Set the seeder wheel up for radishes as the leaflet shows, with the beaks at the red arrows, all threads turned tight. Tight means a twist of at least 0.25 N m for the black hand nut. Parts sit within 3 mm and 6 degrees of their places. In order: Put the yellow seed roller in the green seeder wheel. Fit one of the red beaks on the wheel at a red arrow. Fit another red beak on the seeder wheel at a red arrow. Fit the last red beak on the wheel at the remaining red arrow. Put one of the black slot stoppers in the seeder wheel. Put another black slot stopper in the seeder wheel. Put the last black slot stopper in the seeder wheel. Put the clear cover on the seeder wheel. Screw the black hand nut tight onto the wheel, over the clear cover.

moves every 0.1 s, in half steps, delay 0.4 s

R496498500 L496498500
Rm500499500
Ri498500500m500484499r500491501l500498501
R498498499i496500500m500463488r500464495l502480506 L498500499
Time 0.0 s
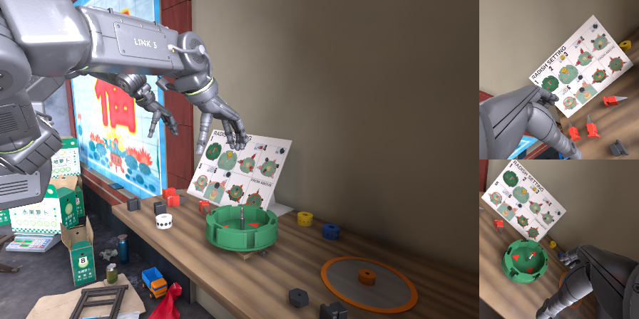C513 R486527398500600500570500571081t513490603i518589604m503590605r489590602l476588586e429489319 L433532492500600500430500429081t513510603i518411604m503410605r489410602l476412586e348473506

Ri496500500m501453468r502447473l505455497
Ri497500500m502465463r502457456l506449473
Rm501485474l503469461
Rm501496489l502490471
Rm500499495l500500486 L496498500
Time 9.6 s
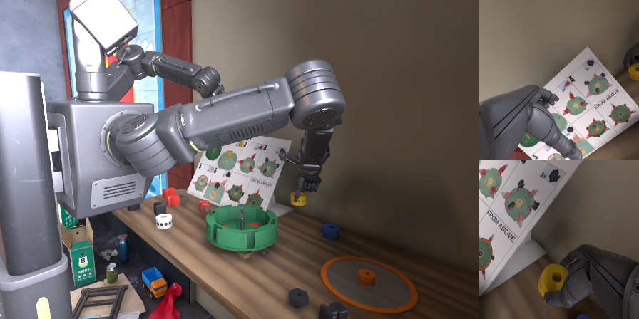C513 R543574459477597510540500592028t513511604i513567605m506538553r492534548l482534543e527501366 L491532492500600500430500429081t513510603i518411604m503410605r489410602l476412586e406473506

R390476440499418502500
R391476438499422502500e494502481
R393480439499430502500e493494485
R401486444499442502500
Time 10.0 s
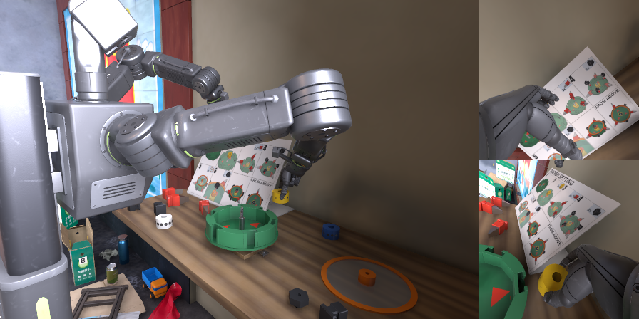C513 R527570450475597499495500600028t513511604i513567605m506538553r492534547l482535543e525505358 L491533493500600500430500429081t513510603i518411604m503410605r489410602l476412586e406473506

R418498452497460501500
R441506465497478501500
R463510478
R481508489
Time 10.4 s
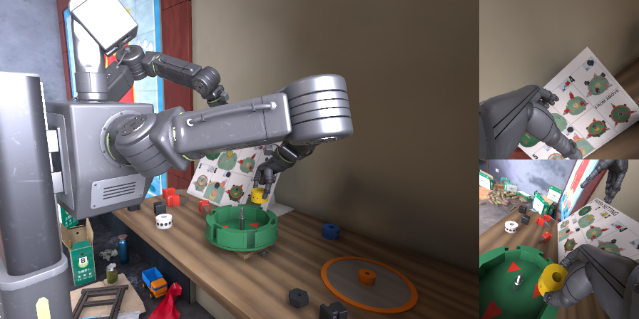C513 R510566440478597489455499589028t513511604i513567605m506538553r492535547l481535542e524505354 L491532492500600500430500429081t513510603i518411604m503410605r489410602l476412586e406473506

R491506496500498500500
hold
hold
hold
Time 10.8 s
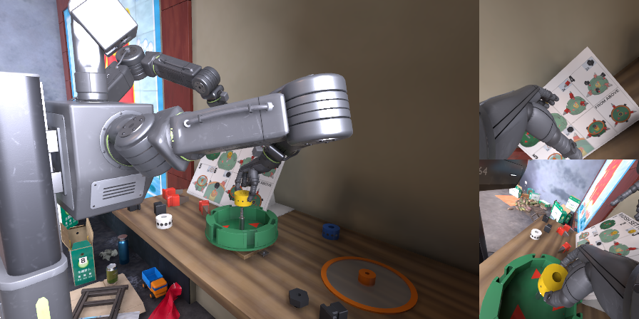C513 R501567435479597486443500582028t513511604i513567605m506538553r492535547l481535542e524505352 L491532492500600500430500429081t513510603i518411604m503410605r489410602l476412586e406473506

R500500500497500501500
R504500501
R504504501
R502510501
R498518499
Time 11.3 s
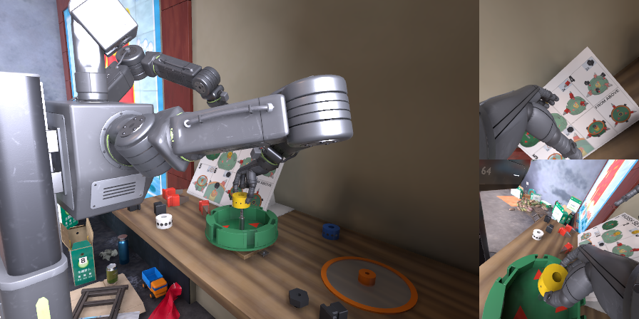C513 R500568435479597486443500582028t513511604i513567605m506538553r492535547l481535542e524506352 L491532492500600500430500429081t513510603i518411604m503410605r489410602l476412586e406473506

R496526499
R496534499
R498538499e506502517
R498538499e506498517
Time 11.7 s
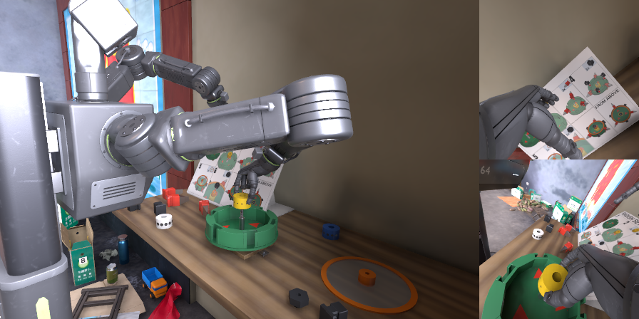C513 R501569435478596485443500582028t513511604i513567605m506538553r492535547l481535542e524506353 L491532492500600500430500429081t513510603i518411604m503410605r489410602l476412586e406473506

R498536499e506496519
R496536499
R496536499
R497536501
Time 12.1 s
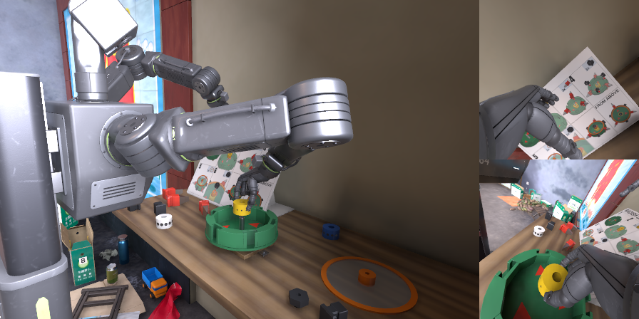C513 R501575435478596485443500582028t513511604i513567605m506538553r492535547l481535542e525506355 L491532492500600500430500429081t513510603i518411604m503410605r489410602l476412586e406473506

R498536499
R498532499
R498528499e505500515
R498520499e504494518
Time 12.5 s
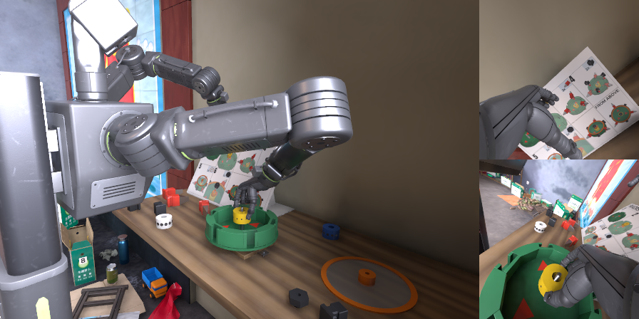C513 R501581435478596485443500582028t513512604i512567605m506538553r492535547l481535542e526507357 L491533493500600500430500429081t513510603i518411604m503410605r489410602l476412586e406473506

R496512499e503492516
Re501494509
hold
hold
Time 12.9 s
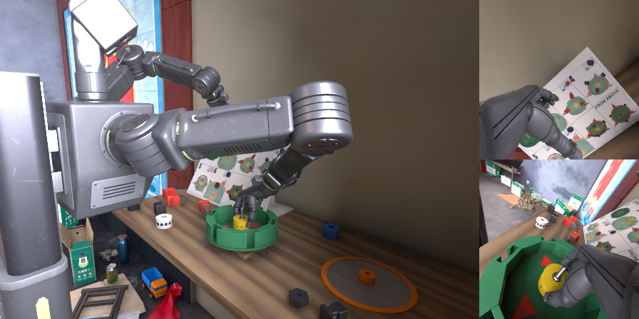C513 R501586435478596485443500582028t513512604i512567605m506538553r492535547l481535542e527508360 L491532492500600500430500429081t513510603i518411604m503410605r489410602l476412586e406473506

hold
hold
Li499500500m500506500r500501500
Li498500500m500528495r500517501l501507503
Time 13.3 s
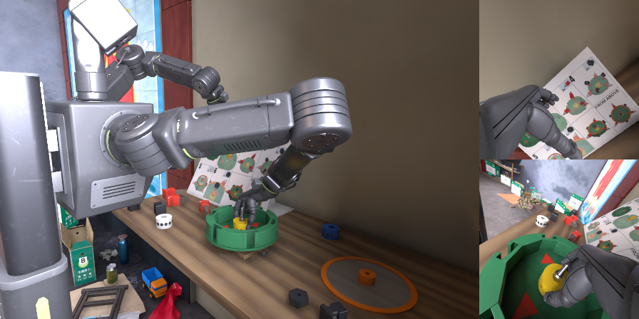C513 R501587435478596485443500582028t513512604i512567605m506538553r492535547l481535542e527507361 L491533492500600500430500429081t513510603i518411604m503410605r489410602l476412586e406473506

Li496500500m501547477r501544490l503531505
Li496500500m502543464r502553464l506551488
Lm503523467r502536457l505545464
Lr501512466l505522461
Lm500502493l501503477
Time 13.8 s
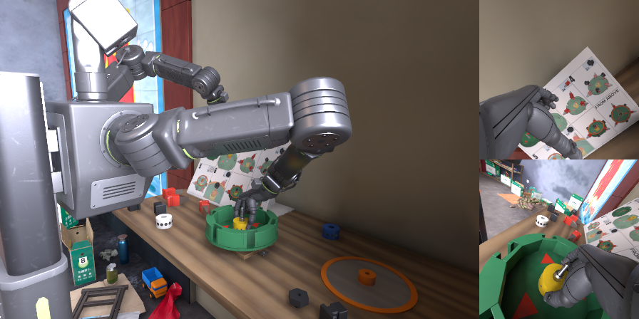C513 R501587435478596485443500582028t513512604i512567605m506538553r492535547l481535542e527507361 L491532492500600500430500429072t513510603i516411604m502440599r490431602l478424590e406473506

Lm500500495l500499493
Rt500511499i501489499r500501499 L496500500t500498501i500503501r500500498l500500497
Rt500504500i500496500r500501500 L483510506500508500500t500492501i500508501m500500498l500500498
Rt500499500i500501500r500499500 L469522514500516500500t500489501i500512501
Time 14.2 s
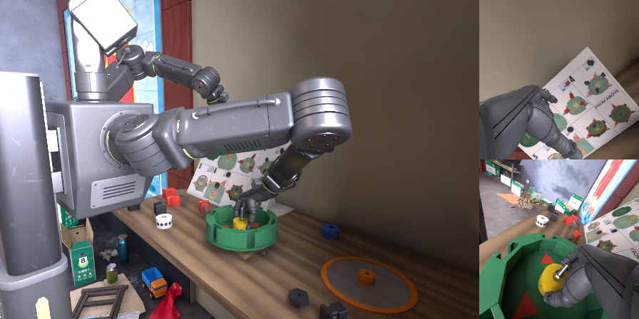C513 R501587435478596485443500582028t513512604i512567605m506538553r492535547l481535542e527507361 L491532492500600500430500429060t513511603i513412604m505463566r491467557l482468553e406473506

Rt500499500i500501500r500499500 L450538526500530500500t500488501i500510500
Rt500498500i500501500 L434552533500542500500
R497500501t500497500i500502500 L421562539500554500500i500506499e402554568
Rt500494500i500505500m500500501r500500501l500500501 L414568542500564500500t500497498i500503499e387568567
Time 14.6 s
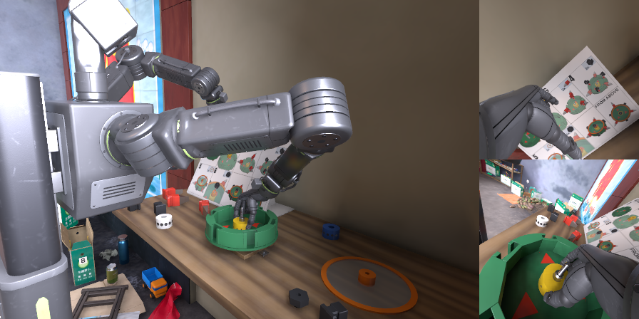C513 R501587434478596485443500582030t512511605i512568606m506538553r492536547l481535542e527507361 L489534493500600500427500431050t513505604i513421607m505463562r491467556l482467550e404474508

Rt500492500i500508500m500499505l501498502 L412570542500572500500t500494499i500504500e381578560
R498494499m500498506r500499505l500499503 L412572542500576500500t500491500i500511499m500500499r500499499e380586551
R498476499m500499506r500499504l501498505 L414570541498578499500t499500500i500501500m499500500r500499500e387586539
R499454497m500500505l500500503 L414568541498580499500t500495500i500504500m499500500
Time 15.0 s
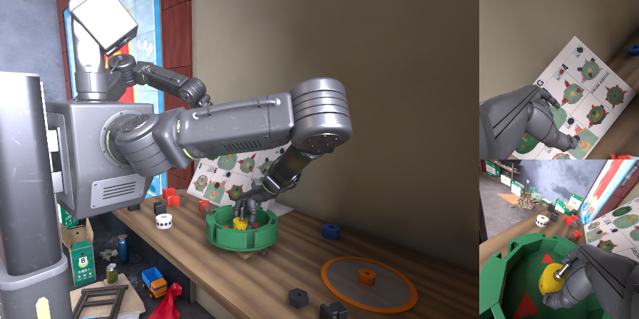C513 R501588435478596485443500582035t512507605i512571606m506538553r492535547l481535543e527507361 L478543499500600500411500454036t513496605i513430605m505463563r491467555l482467550e389481518

R496426499501500498500r500500502l500500502 L414568541500580500500t500501500i500495501m500500501r500500501
R494402500502500494500l500500501 L416568541500580500500i500497500m501500500
R483382504505500491500r500500502l500500501 L416568541501580498500t500501500
R471372510509500488500l500500501 L416568541501580498500
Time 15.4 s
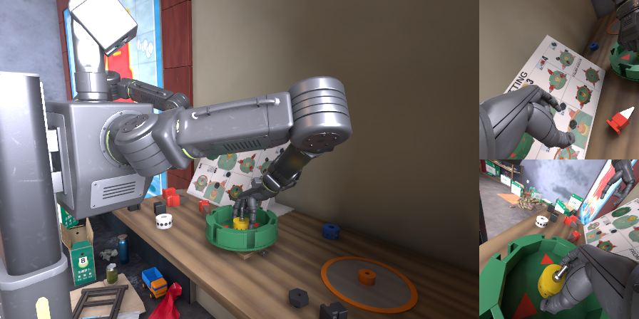C513 R501585435478596485443500582043t512501605i512577606m506536560r492534552l482533547e526506360 L464555506500600500400500495029t513490605i513434605m505464562r491466555l482467550e370495525

R454368519510500485500r500500502l500500501 L414568542501580498500
R442370523511498483500l501499502 L414570542500576500500
R434372527513498481500 L416568541500570500500
R431376530513498481500 L422564537500560500500
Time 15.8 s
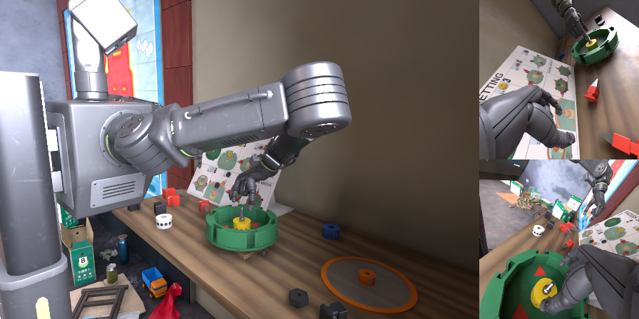C513 R499567436482598487443500582044t512501605i512577606m506537562r492534554l482534548e523500354 L451566513500600500408500538030t513490605i513431605m506464562r492466556l482467550e357509527

R434384527513500483500 L435552531500546500500
R440398524511500487500 L449540523500534500500e494508498
R452418519507500492500e467444513 L467524513502520501500e498502499
R465438515504500495500 L480514508502512501500
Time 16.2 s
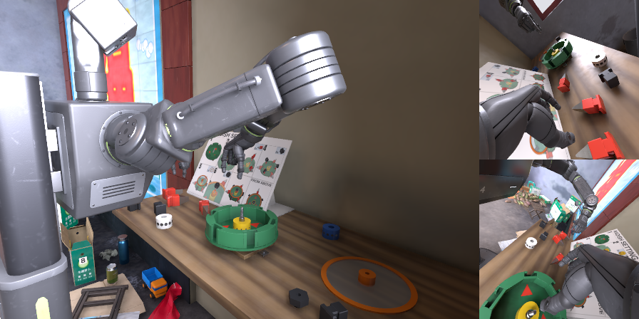C513 R490546440493600494442501582043t512501605i512577606m506537562r492534555l483533550e518489353 L438577520500600499430500571030t513490605i513431605m506464562r492466556l482467550e352517526

R478460509503500497500
R486478503
R494490500
hold
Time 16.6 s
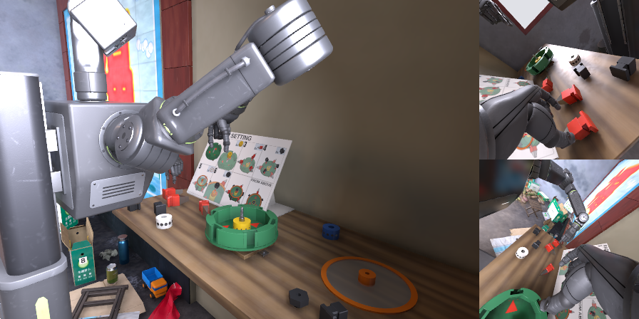C513 R482532444499600499443501582043t512501605i512577606m506537562r492534555l483533550e512479355 L431583523500600500441500581030t513490605i513431605m506464562r492466556l482467550e351519526

hold
hold
hold
hold
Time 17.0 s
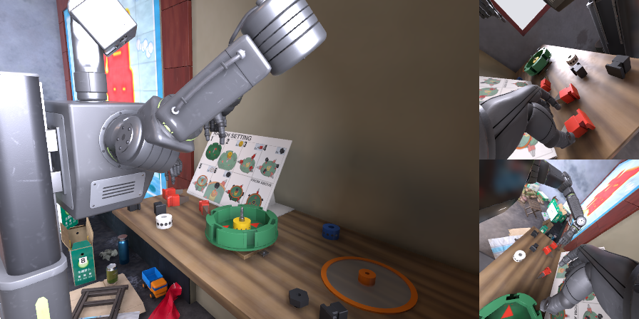C513 R481529445500600500443500582043t512501605i512577606m506537562r492534555l483533550e511478355 L430583524500600500442500581030t513490605i513431605m506464562r492466556l482467550e351519525

R501500496 L500498496
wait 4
L500512500
L504528501
L504544501
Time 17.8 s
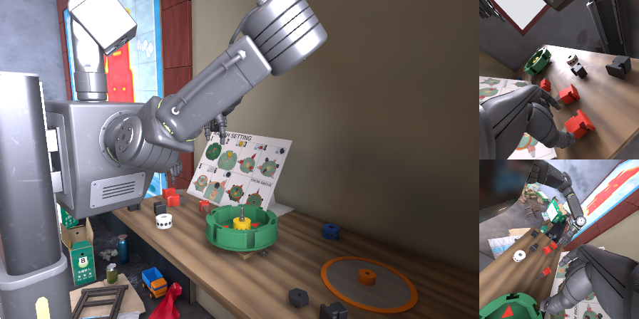C513 R481529445500600500443500582043t512501605i512577606m506537562r492534555l483533550e511478355 L431583523500600500442500581030t513490605i513431605m506464562r492466556l482467550e351519525

L504554501
L501550498
L501540498
L499524497
hold
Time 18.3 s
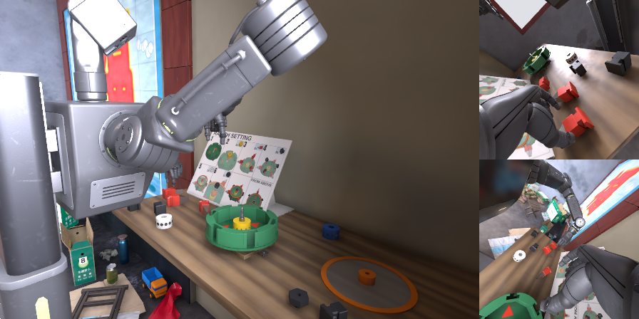C513 R481529445500600500443500582043t512501605i512577606m506537562r492534555l483533550e511478355 L431588524500600500442500581030t513490605i513431605m506464562r492466556l482467550e353521526

hold
hold
hold
Lt500494500i500506500
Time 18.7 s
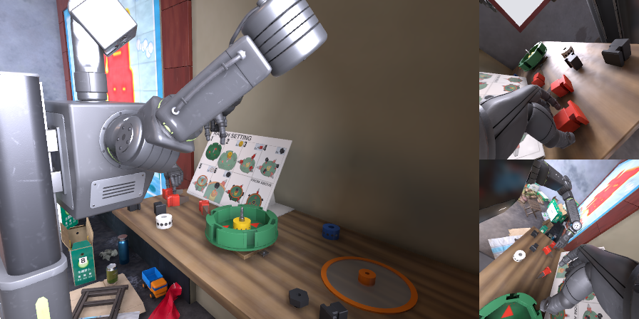C513 R481529445500600500443500582043t512501605i512577606m506537562r492534555l483533550e511478355 L431594524500600500442500581030t513490605i513431605m506464562r492466556l482467550e354522527

Lt500489500i500511500
Lt500488500i500512500
Lt500489500i500511500
Lt500496499i500504499r500500499
Lt500492498i501508498m500500498r500500498l500500498
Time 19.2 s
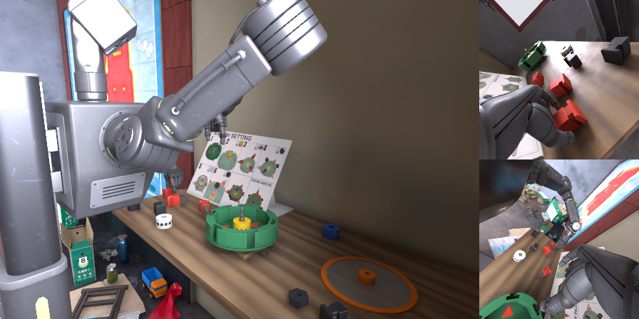C513 R481529445500600500443500582043t512501605i512577606m506537562r492534555l483533550e511478355 L431594524500600500442500581022t513485605i513437605m506464562r492466556l482467550e354522527

Lt501486495i502514495m500500497r500500497
Lt501485496l501500498
L499488497t501485496i502515496m500500497r500500498l501499498
L499466497r500500498
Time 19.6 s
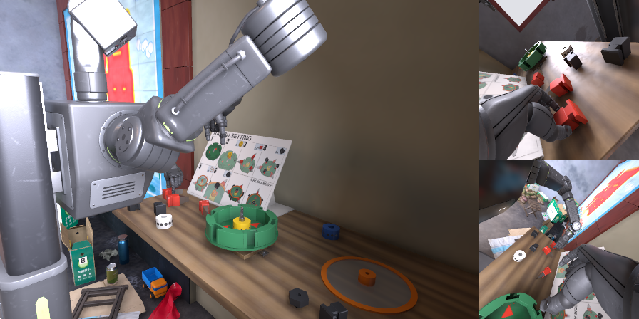C513 R481529445500600500443500582043t512501605i512577606m506537562r492534555l483533550e511478355 L431594524500600500442500581012t513478605i513443605m506463562r492466555l482467549e354522527

L511440489m500500497r500500498l500500498
L531422475501498498500r500500498l500500498e510470502
L558422453
L588438430i502515495m500500497r500500498l500499498
